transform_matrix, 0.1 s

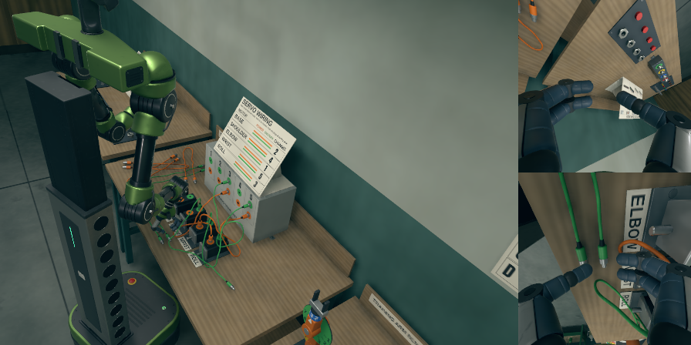R 169 -169 42, 0 -13 -99, 95 -32 4, 30, tips 0 -24 129, 12 23 130, -12 23 130. L 573 421 344, 33 41 -85, -37 88 29, 30, tips 0 24 129, 12 -23 131, -12 -23 131. Base. Camera -696 -1148 1359, 69 43 -59, 59 -80 11
right matrix: 0.321 0.947 -0.002 0.169 0.940 -0.318 -0.126 -0.169 -0.120 0.038 -0.992 0.042; gripper: 0.030; thumb: 0.000 -0.024 0.129; index: 0.012 0.023 0.130; middle: -0.012 0.023 0.130
left matrix: -0.872 -0.365 0.327 0.573 -0.215 0.884 0.414 0.421 -0.441 0.291 -0.849 0.344; gripper: 0.030; thumb: 0.000 0.024 0.129; index: 0.012 -0.023 0.131; middle: -0.012 -0.023 0.131
base: 0.000 0.000 0.000

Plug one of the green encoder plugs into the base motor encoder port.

right matrix: 0.329 0.944 -0.004 0.168 0.937 -0.327 -0.126 -0.169 -0.120 0.037 -0.992 0.030; index: 0.012 0.024 0.130
left matrix: -0.872 -0.365 0.327 0.572 -0.215 0.884 0.414 0.421 -0.440 0.291 -0.849 0.344
